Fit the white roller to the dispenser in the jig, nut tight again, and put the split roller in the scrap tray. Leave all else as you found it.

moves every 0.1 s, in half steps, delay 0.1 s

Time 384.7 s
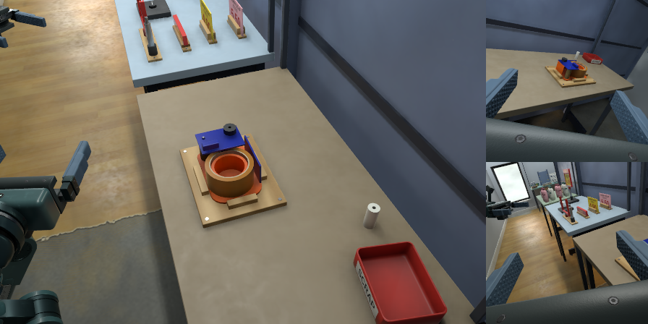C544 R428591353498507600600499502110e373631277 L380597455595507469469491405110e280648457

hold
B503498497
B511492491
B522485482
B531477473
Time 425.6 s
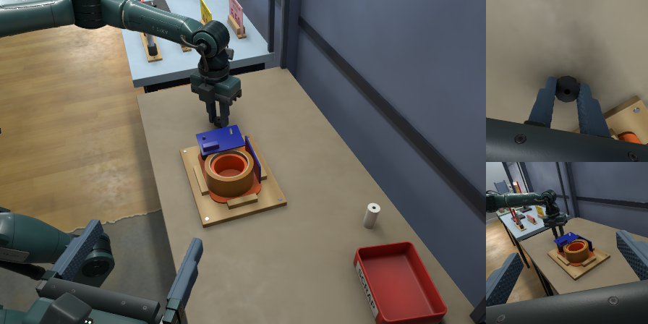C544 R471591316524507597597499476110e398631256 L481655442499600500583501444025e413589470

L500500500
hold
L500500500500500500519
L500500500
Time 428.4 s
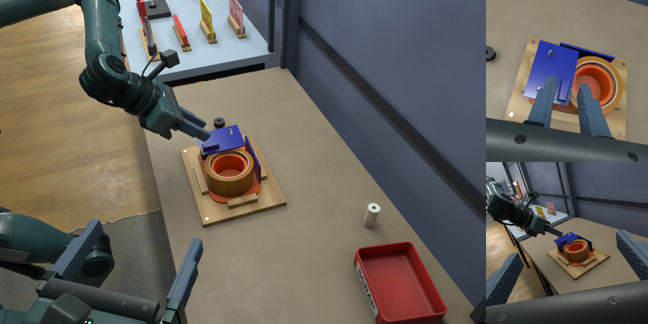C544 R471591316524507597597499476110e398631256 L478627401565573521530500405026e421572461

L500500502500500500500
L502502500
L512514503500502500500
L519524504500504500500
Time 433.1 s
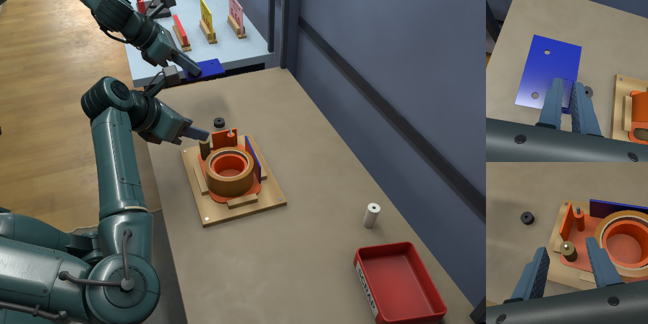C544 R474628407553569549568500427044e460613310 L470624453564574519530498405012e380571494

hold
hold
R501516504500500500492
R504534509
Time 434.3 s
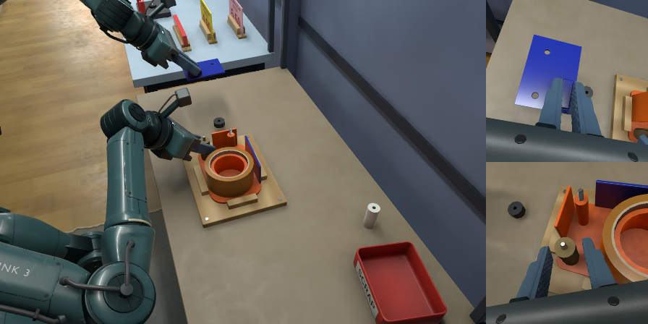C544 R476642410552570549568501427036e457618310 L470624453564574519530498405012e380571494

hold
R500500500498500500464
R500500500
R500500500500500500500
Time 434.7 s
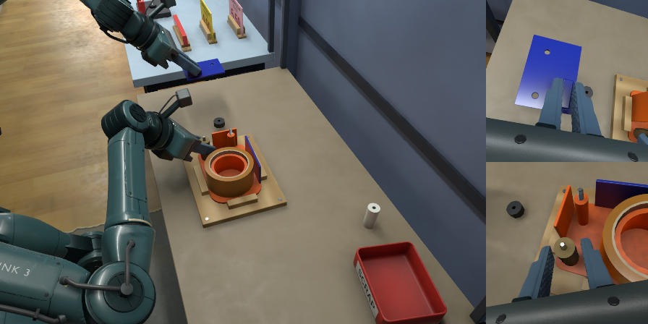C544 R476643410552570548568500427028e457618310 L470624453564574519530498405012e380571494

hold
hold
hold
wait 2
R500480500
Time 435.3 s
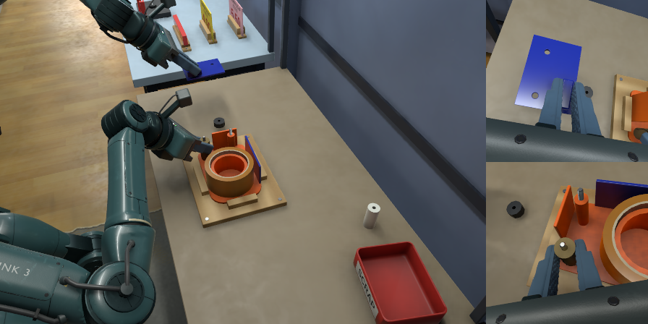C544 R476643410552570549568500427020e457618310 L470624453564574519530498405012e380571494

R500460500
R500448500
R498448500
R500444500
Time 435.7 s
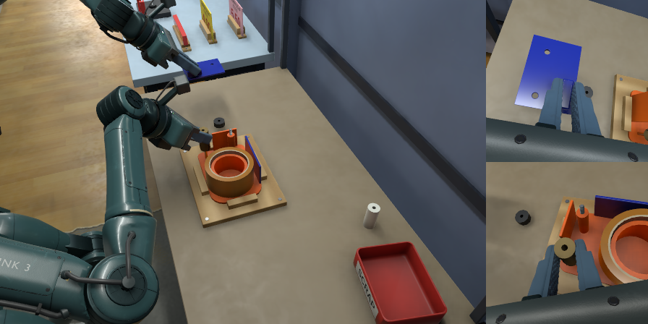C544 R476634410552570549568500427020e459616312 L470624453564574519530498405012e380571494

R505442497
R523452479500504500500
R545470455500506500500
R563488439500508500500
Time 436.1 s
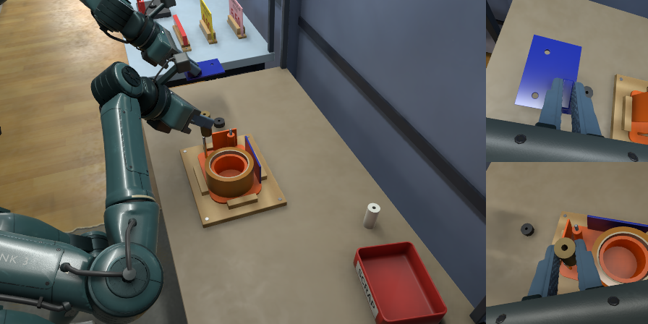C544 R480623407553570548567500426020e461610312 L470624453564574519530498405012e380571494

R571498430500508500500e498484430
R574502427500510500500
R577500425500510500500
R577504425500510500500
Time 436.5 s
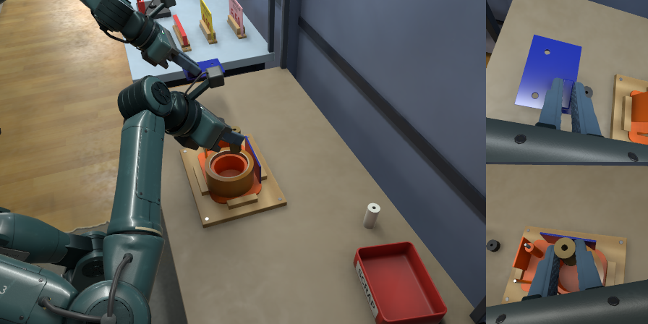C544 R496622392556570544562500421020e461607298 L470624453564574519530498405012e380571494

R577502425500510500500
R574502427500510500500
R574500427500510498500
R574500427499510498500
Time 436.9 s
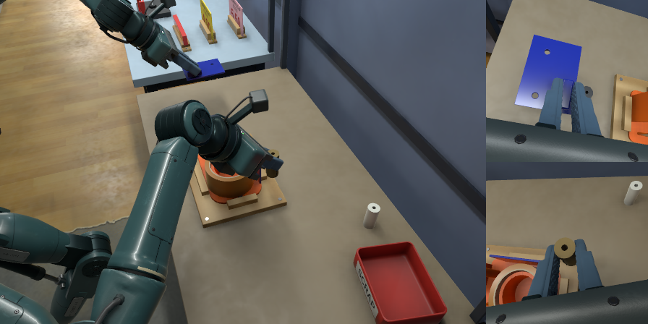C544 R513623376559570540556501417020e458605286 L470624453564574519530498405012e380571494

R575502425498508500500
R577502425500510500500
R576502427500510500500
R574502427500510500500
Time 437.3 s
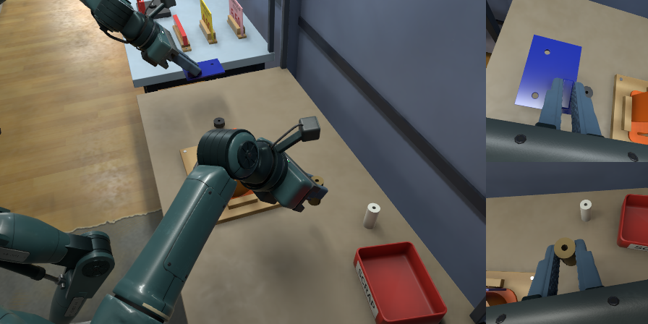C544 R530624360562570535550500413020e456602279 L470624453564574519530498405012e380571494

R574504427500510498500
R574512427500510498500
R572520428500510500500
R569526434500508500500
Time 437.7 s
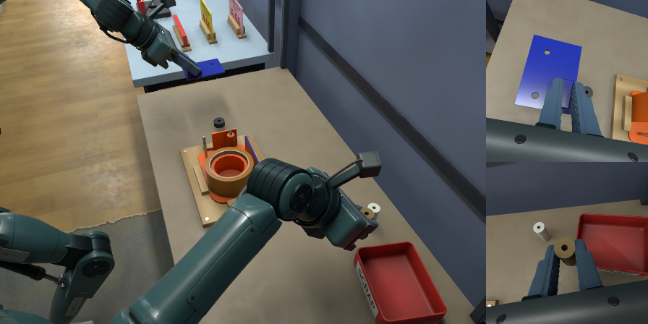C544 R548626342564570531543500410020e456601278 L470624453564574519530498405012e380571494

R563532439498508500500
R549532450498506500500
R532524466500504498500
R516512483
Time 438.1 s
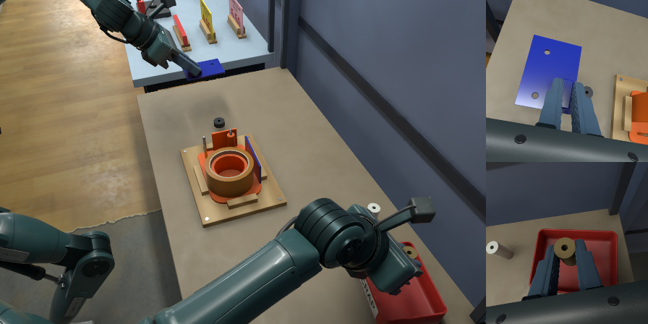C544 R559632331565570528539500408020e457601280 L470624453564574519530498405012e380571494

hold
hold
hold
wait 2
R494522509
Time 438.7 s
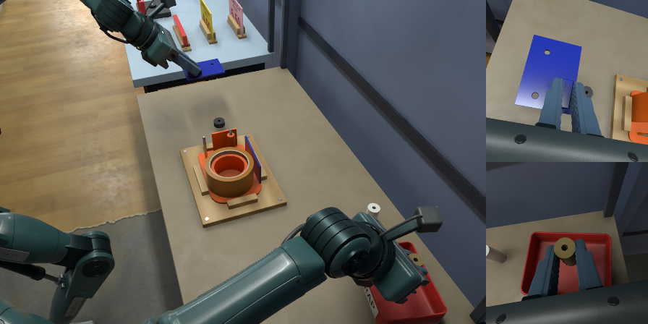C544 R560633330566570527538500408020e457601281 L470624453564574519530498405012e380571494

R490542516
R493548513
R499544504
R500536500
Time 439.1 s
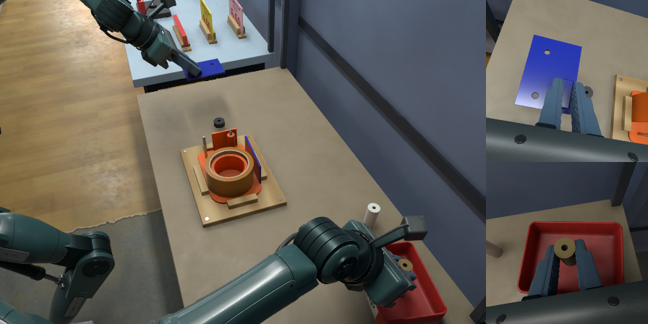C544 R559641333566570527538500408020e457604281 L470624453564574519530498405012e380571494

R500526500
hold
R500502500
hold
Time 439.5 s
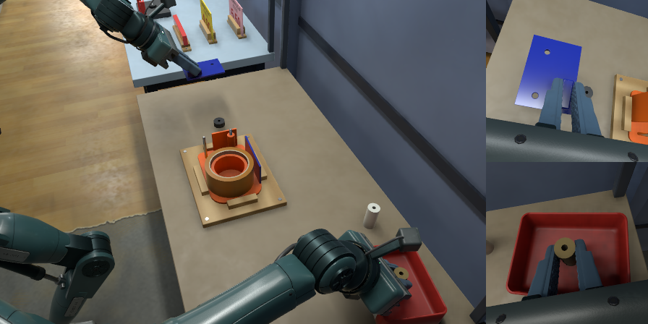C544 R559646333566570527538500408020e456607282 L470624453564574519530498405012e380571494

hold
R500500500500500502516
hold
R500500500500500500500
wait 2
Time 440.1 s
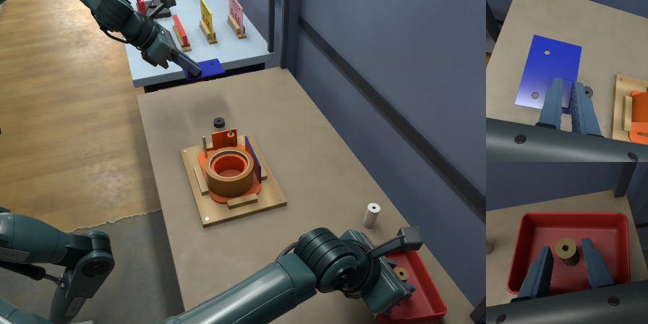C544 R559646333566570527538500408036e456606282 L470624453564574519530498405012e380571494

hold
R500486500
R500462500
R499442506500500500530
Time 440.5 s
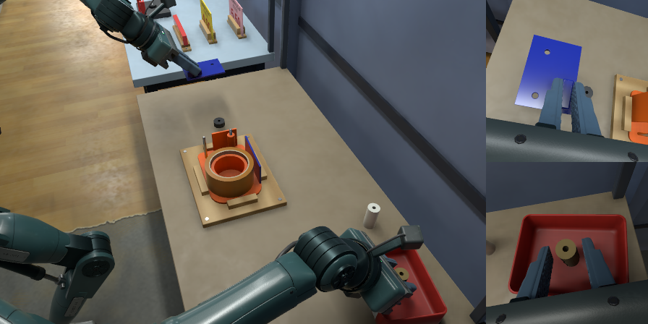C544 R559644332566570527538500408036e456606282 L470624453564574519530498405012e380571494

R498436518500498500500
R496450544500494500500
R492478578500490500500
R490502598500488500500
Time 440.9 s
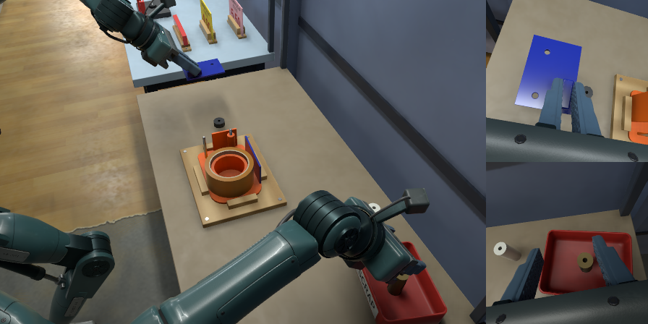C544 R558632339565570529541500409063e458602283 L470624453564574519530498405012e380571494

R489510602500488498500
R488510588500488498500
R491506566500490500500
R497502540
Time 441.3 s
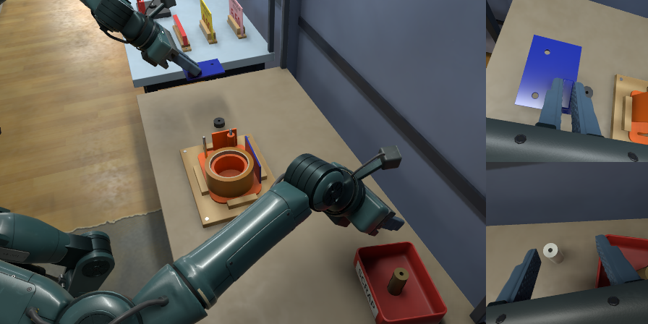C544 R555634360562570535549500413066e462603294 L470624453564574519530498405012e380571494

R498502516
hold
hold
hold
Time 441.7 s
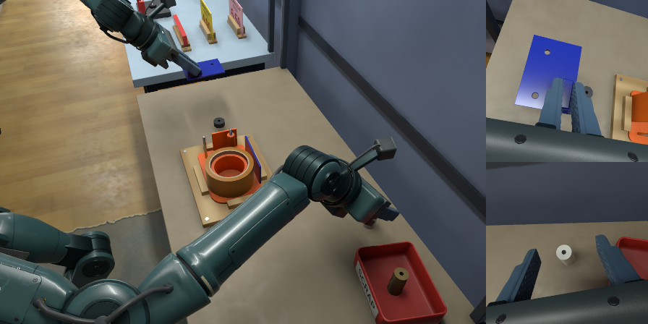C544 R555634363562570536550500414066e462603297 L470624453564574519530498405012e380571494

R500518508500498500477
R503536515
R505542513
R506538510
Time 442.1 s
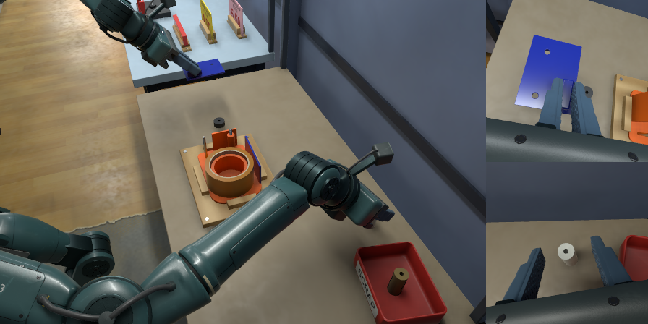C544 R555639365562570536551500414051e462604299 L470624453564574519530498405012e380571494

R507538506
R507532506
R505518503
R502506500
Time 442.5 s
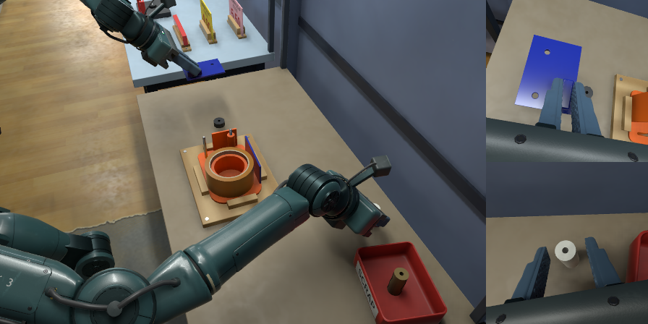C544 R557647367561570536551500414043e462607302 L470624453564574519530498405012e380571494

hold
R500500500500500500460
R500500500500500500460
R500500500500500500461
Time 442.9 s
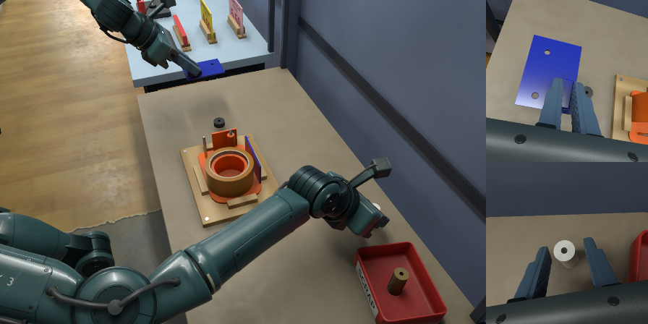C544 R557647367562570536551500414035e462607303 L470624453564574519530498405012e380571494

hold
hold
hold
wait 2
R500476500
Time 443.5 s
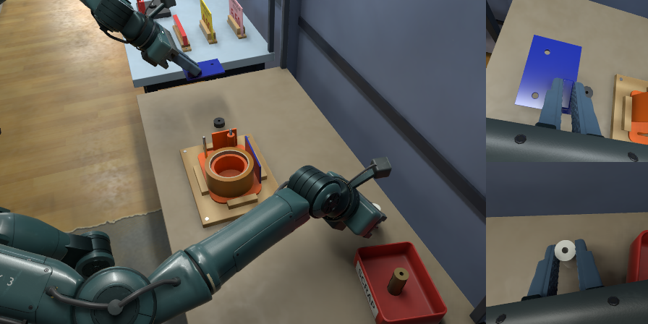C544 R557647367562570536551500414020e462607303 L470624453564574519530498405012e380571494

R500452500
R498430500
R493422503
R483420510500498500500
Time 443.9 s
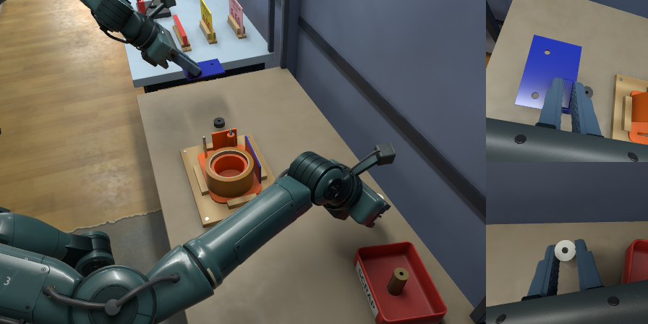C544 R557638367562570536551500414020e463604301 L470624453564574519530498405012e380571494

R467430519
R443450532500496500500e499486477
R424470544500494500500
R415486548502492500500
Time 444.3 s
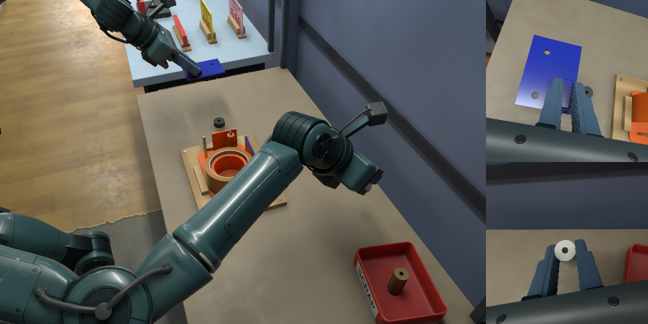C544 R549623371561570537553500415020e464599298 L470624453564574519530498405012e380571494

R412498552501492502500
R410502551500494502500
R410502551500494500500
R412502552500492500500
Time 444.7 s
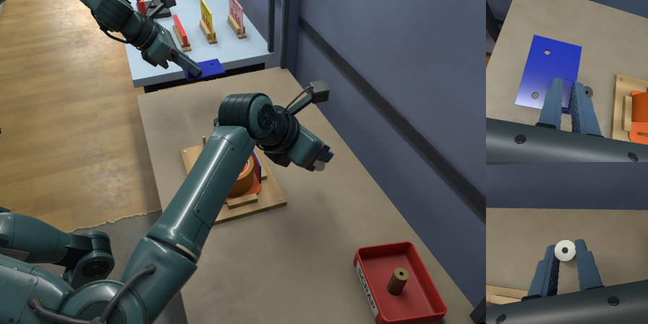C544 R527621383559570541557500418020e462602295 L470624453564574519530498405012e380571494

R413502550500492500500
R412502552500494500500
R412500552500494502500
R412500552500494502500
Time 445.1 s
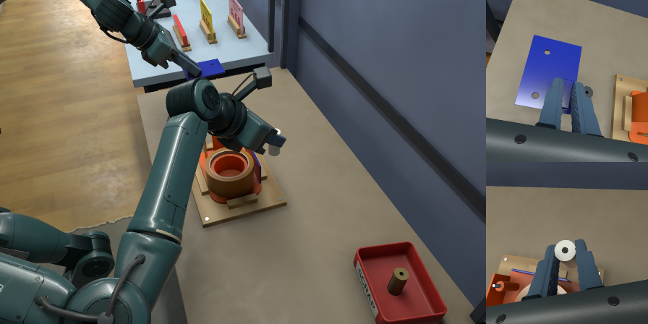C544 R510621392557569544561500421020e462604298 L470624453564574519530498405012e380571494

R410502551500494500500
R411502549500492500500
R415502548500492500500
R424502544500494500500
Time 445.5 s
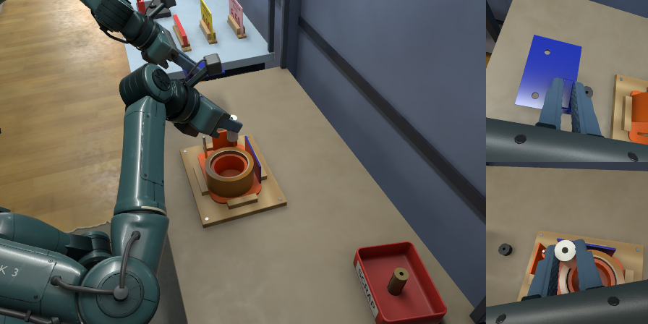C544 R488621404554570547565500424020e462608309 L470624453564574519530498405012e380571494

R439506535500496502500
R462516522
R483524510
R495518503
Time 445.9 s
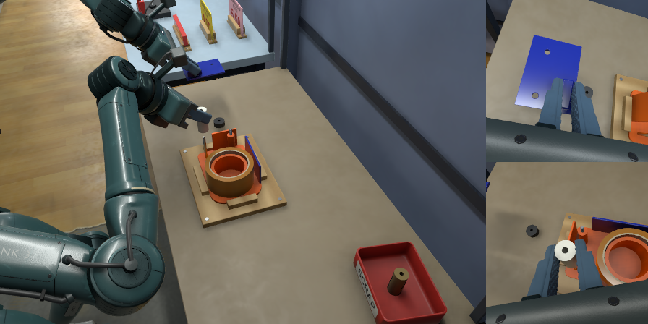C544 R477623411553570548567500426020e461609315 L470624453564574519530498405012e380571494

hold
hold
hold
R501502496
R502504492
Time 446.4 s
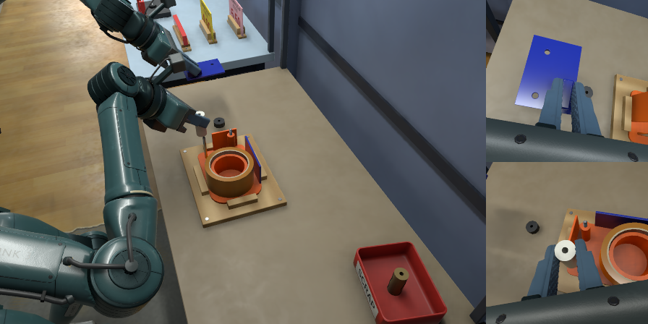C544 R476625411553570548567500426020e461611315 L470624453564574519530498405012e380571494

R501510494
R500514498
R500516500e499502494
R500516500
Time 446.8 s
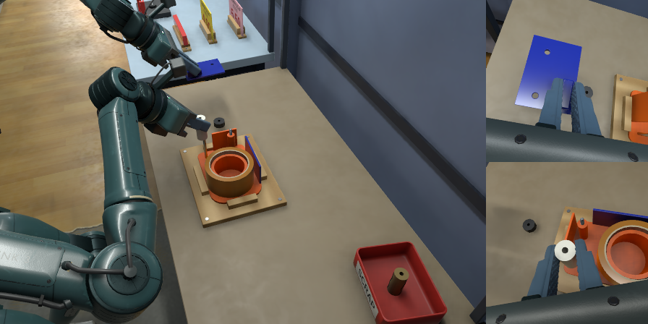C544 R476627410553570548567500426020e460612313 L470624453564574519530498405012e380571494

R500516500500500500500
L500502500
hold
hold
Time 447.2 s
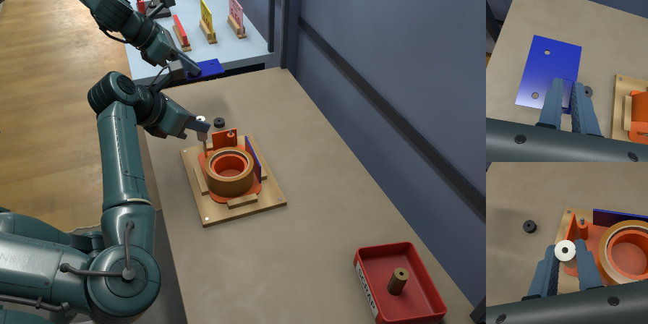C544 R476628410554568549567500426020e460612312 L470624453564574519530498405012e380571494

R502510500
R502502500
R500496500
R500490500
hold
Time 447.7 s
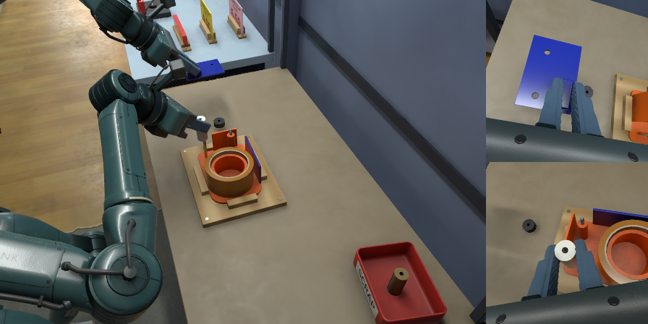C544 R476627410553570548567500426020e461611313 L470624453564574519530498405012e380571494

hold
hold
R500500502
R499504504
R500508502
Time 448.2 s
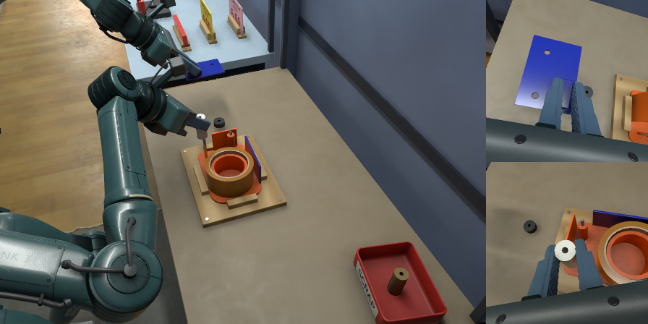C544 R476626410553570548567500426020e461611313 L470624453564574519530498405012e380571494

R500510500
R500512500
R500514500
hold
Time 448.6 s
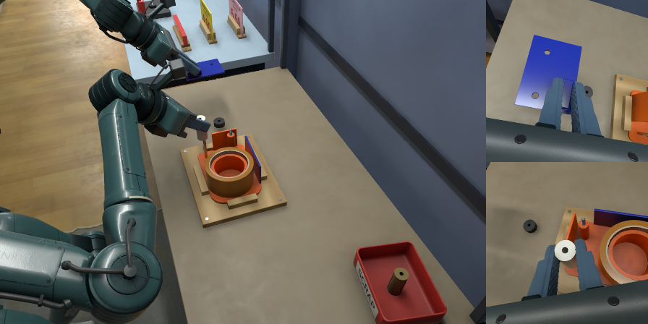C544 R476628410554569549567500426020e460611313 L470624453564574519530498405012e380571494

hold
R500508500
R500502500
R500494500
